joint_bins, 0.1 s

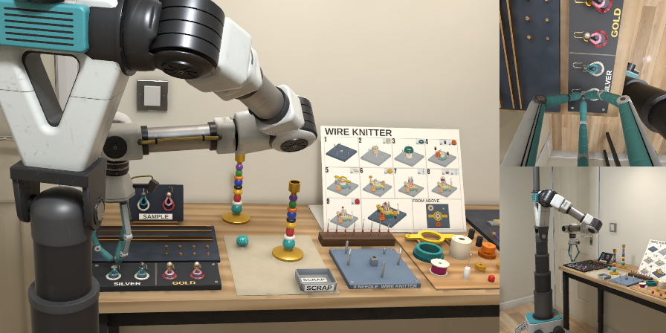R joints 57 29 -109 131 45 -86 -60, 281 -2 51, 0 0 -100, -98 20 0, 9, tips 0 -10 200, 10 6 199, -9 6 199. Torso joints 521. Base. Camera -911 -409 720, 94 9 -33, 12 -99 7

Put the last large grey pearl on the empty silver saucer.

128 128 128 128 128 128 128 0 128 128 128 128 128 128 128 128 128 128 128 128 128
